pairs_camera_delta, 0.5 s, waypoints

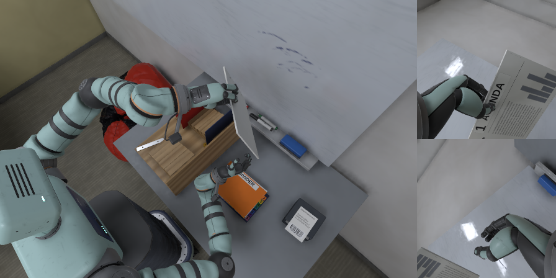R 112 68 831, 16 -57 -81, 93 -18 31, 22, tips 13 22 105, 17 56 106, 3 57 105. L 56 -95 605, 62 -1 78, -73 36 58, 0, tips 12 -33 103, 18 -44 104, 3 -45 105. Base. Camera 1872, -8 -45 -89

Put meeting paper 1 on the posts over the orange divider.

R: position x=+24 y=-81 z=-76 rotation rx=+7.7 ry=+33.6 rz=-8.2 grip=+1 thumb thumb_x=+0 thumb_y=+0 thumb_z=+0 middle middle_x=+0 middle_y=+0 middle_z=+1 | L: position x=+0 y=+0 z=+0 thumb thumb_x=+1 thumb_y=-15 thumb_z=-6 index index_x=-2 index_y=+8 index_z=-4 middle middle_x=+1 middle_y=+6 middle_z=-3 | base forward=+0 left=+0 turn_left=+0.0
